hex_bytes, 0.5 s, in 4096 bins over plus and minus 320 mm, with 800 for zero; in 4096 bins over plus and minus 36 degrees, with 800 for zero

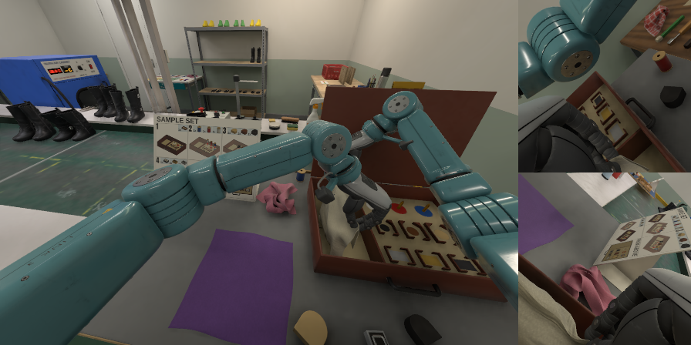R 252 331 437, 4 100 0, -97 4 23, 0, tips 15 35 124, 23 46 124, 4 47 125. L 222 330 242, 4 100 -1, -99 4 16, 0, tips 15 -42 122, 20 -55 125, 4 -54 124. Base. Head 0 37. Camera 490, 0 60 80, 100 0 0

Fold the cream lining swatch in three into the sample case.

7F276E87C8A98047FFFFE8008008008008008008008008007FB76D87C8917FD7FFFEA800800800800800800800800800800800800800800
